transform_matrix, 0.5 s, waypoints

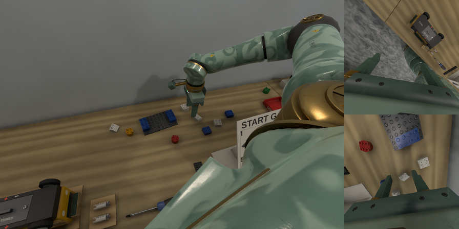R 380 -442 82, 0 0 -100, 85 -52 0, 54. L 371 374 427, 0 0 -100, 0 -100 0, 110. Base. Head -45 50. Camera 110 -55 600, 45 -45 -77, -71 -71 0
right matrix: 0.521 0.853 0.003 0.380 0.853 -0.521 0.004 -0.442 0.005 0.001 -1.000 0.082; gripper: 0.054
left matrix: 1.000 0.000 0.001 0.371 0.000 -1.000 -0.003 0.374 0.001 0.003 -1.000 0.427; gripper: 0.110
base: 0.000 0.000 0.000
head: -0.786 0.873

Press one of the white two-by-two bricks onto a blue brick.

right matrix: 0.691 0.723 -0.005 0.274 0.723 -0.691 0.004 -0.516 -0.001 -0.006 -1.000 0.070
left matrix: 1.000 0.000 0.001 0.371 0.000 -1.000 -0.002 0.374 0.001 0.002 -1.000 0.427
